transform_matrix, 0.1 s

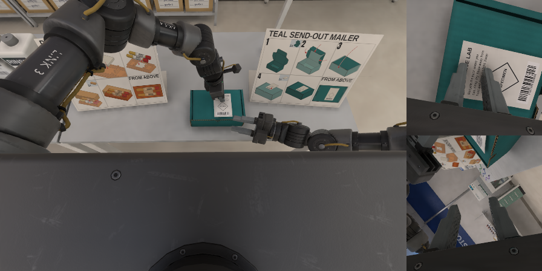R 365 -123 914, 28 95 -13, -42 0 -91, 40. L 517 -84 865, 3 -31 -95, -100 -1 -3, 21. Base. Camera 103 0 1492, 35 0 -94, -1 -100 0
right matrix: 0.864 -0.419 0.279 0.365 -0.310 -0.004 0.951 -0.123 -0.397 -0.908 -0.134 0.914; gripper: 0.040
left matrix: -0.002 -0.999 0.033 0.517 -0.951 -0.008 -0.308 -0.084 0.308 -0.032 -0.951 0.865; gripper: 0.021
base: 0.000 0.000 0.000

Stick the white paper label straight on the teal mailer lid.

right matrix: 0.864 -0.420 0.277 0.359 -0.306 -0.003 0.952 -0.125 -0.399 -0.907 -0.132 0.926
left matrix: -0.002 -0.999 0.032 0.511 -0.951 -0.008 -0.308 -0.084 0.308 -0.031 -0.951 0.869; gripper: 0.024
